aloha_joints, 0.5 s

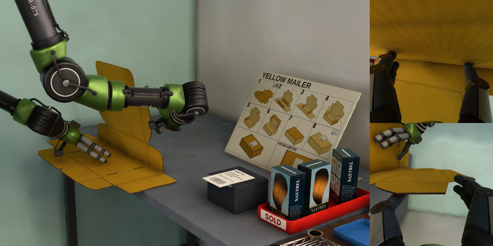R joints 15 11 73 50 -95 -123, 491 -112 992, -18 98 -1, -28 -4 96, 86, tips 0 -51 145, 12 53 147, -12 53 147. L joints -45 -17 83 -67 -67 -7, 429 80 819, 78 -23 -59, 24 97 -6, 126, tips 0 76 145, 12 -75 146, -12 -74 147. Torso joints 755. Base. Camera -318 -1533 1398, 54 80 -27, 83 -56 0
[-0.785, -0.296, 1.446, -1.172, -1.168, -0.118, 1.00, 0.000, 0.076, 0.145, 0.012, -0.075, 0.146, -0.012, -0.074, 0.147, 0.257, 0.194, 1.268, 0.877, -1.662, -2.151, 0.68, 0.000, -0.051, 0.145, 0.012, 0.053, 0.147, -0.012, 0.053, 0.147, 0.755, 0.000, 0.000, 0.000]

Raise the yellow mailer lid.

[-0.778, -0.287, 1.420, -1.180, -1.153, -0.120, 0.94, 0.000, 0.071, 0.147, 0.012, -0.069, 0.149, -0.012, -0.074, 0.147, 0.320, -0.003, 1.393, 0.856, -1.689, -2.256, 0.69, 0.000, -0.052, 0.146, 0.012, 0.053, 0.147, -0.012, 0.053, 0.146, 0.755, 0.000, 0.000, 0.000]
